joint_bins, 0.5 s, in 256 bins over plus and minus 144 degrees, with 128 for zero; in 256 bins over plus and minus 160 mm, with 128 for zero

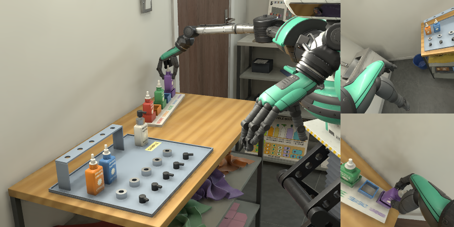R joints 74 94 -74 58 105 -48 -16, 410 -761 103, 0 -1 -100, 91 -41 0, 26, tips 15 27 124, 23 68 125, 7 68 125, -10 42 56, -22 42 50. L joints 1 70 47 133 80 -101 28, 370 363 274, 0 0 -100, -100 0 0, 96, tips 15 12 123, 21 -106 124, 4 -106 125, -13 -107 122, -28 -104 102. Torso joints 229. Base. Camera 694 1148 636, -14 -93 -34, -99 16 -3

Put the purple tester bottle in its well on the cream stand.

126 127 126 127 131 131 127 30 128 128 128 128 128 128 128 128 128 128 128 128 128 128 128 128 128 128 128 128 128 128 255 128 128 128 128 128 128 128 128 128 128 128 128 128 128 128 128 128 128 128
